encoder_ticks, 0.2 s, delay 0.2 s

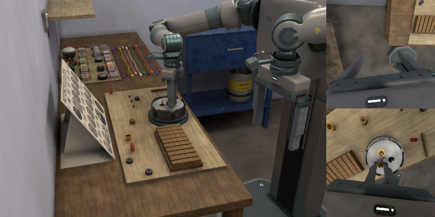R joints 65 47 -73 130 -105 99 123, 458 -211 891, 0 0 -100, -70 -71 0, 26. L joints -27 121 27 124 112 -73 45, 455 391 1080, 0 0 -100, 0 -100 0, 128. Torso joints 718. Base. Camera 1021 976 1552, -36 -81 -46, -91 41 -2
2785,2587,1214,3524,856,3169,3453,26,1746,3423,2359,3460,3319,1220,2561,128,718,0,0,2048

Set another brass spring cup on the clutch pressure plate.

2781,2587,1212,3522,850,3167,3451,0,1746,3423,2359,3460,3319,1220,2561,128,718,0,0,2048
